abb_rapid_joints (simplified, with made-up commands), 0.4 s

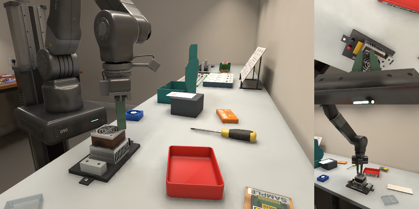R joints 0 33 101 0 46 128, 479 -65 895, 0 0 -100, 79 -62 0, 14. Torso joints 438. Camera 853 -383 1089, -60 75 -29, 78 62 -1
MoveAbsJ [0.0,33.2,100.7,0.0,46.1,128.0], v10, fine, tool0;
g_MoveTo 13.7;
Set_torso [437.6];

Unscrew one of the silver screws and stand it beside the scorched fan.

MoveAbsJ [0.1,33.2,100.6,0.1,46.2,153.3], v10, fine, tool0;
g_MoveTo 0.0;
